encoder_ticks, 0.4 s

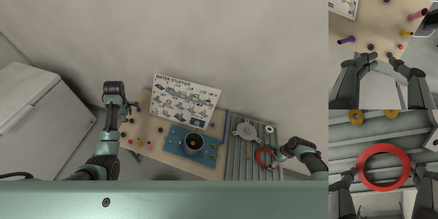R joints -6 46 55 54 -61 -3, 305 -614 828, 0 0 -100, 91 -42 0, 119, tips 0 -69 145, 12 66 147, -12 68 147. L joints 16 -5 92 -4 -108 -1, 498 209 992, 0 0 -100, -100 1 0, 24, tips 0 21 145, 12 -20 146, -12 -20 147. Torso joints 906. Base. Head 0 57. Camera 123 -2 1654, 54 0 -84, 0 -100 0
1979,2569,2679,2668,1353,2016,119,0,-69,145,12,66,147,-12,68,147,2230,1997,3098,1998,817,2042,24,0,21,145,12,-20,146,-12,-20,147,906,0,0,2048,2048,2701

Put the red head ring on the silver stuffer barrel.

1979,2569,2679,2668,1353,2016,102,0,-56,148,12,56,149,-12,57,149,2230,1997,3098,1998,818,2042,24,0,20,145,12,-20,146,-12,-20,147,906,0,0,2048,2048,2701
